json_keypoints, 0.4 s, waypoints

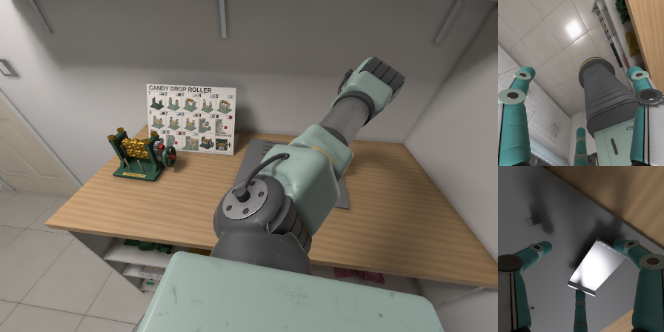R -172 -758 39, 0 0 -100, 5 100 0, 105, tips 0 -57 146, 55 30 146, -54 30 146. L 452 11 433, 0 0 -100, 0 -100 0, 142, tips 0 82 147, 71 -41 147, -71 -41 147. Base. Head -80 42. Camera 37 -85 584, 13 -73 -67, -98 -18 0
{"right": {"points": [-172.1, -757.6, 158.8, -175.1, -820.4, 39.1, -168.8, -695.9, 38.5], "thumb": [0.0, -56.9, 146.4], "index": [54.5, 30.0, 146.0], "middle": [-54.2, 29.8, 146.2]}, "left": {"points": [452.1, 11.2, 552.7, 451.9, -69.7, 432.6, 451.8, 92.4, 432.8], "thumb": [0.0, 82.0, 146.6], "index": [71.1, -41.0, 146.5], "middle": [-71.1, -41.0, 146.5]}, "base": [0.0, 0.0, 0.000], "head": [-1.394, 0.734]}

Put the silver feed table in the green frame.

{"right": {"points": [-172.6, -758.0, 157.8, -175.3, -813.8, 38.1, -169.7, -703.6, 37.5], "thumb": [0.0, -56.8, 147.6], "index": [40.3, 23.3, 146.5], "middle": [-40.8, 23.4, 147.0]}, "left": {"points": [452.0, 10.6, 552.7, 451.9, -70.3, 432.6, 451.8, 91.8, 432.8]}, "head": [-1.392, 0.734]}
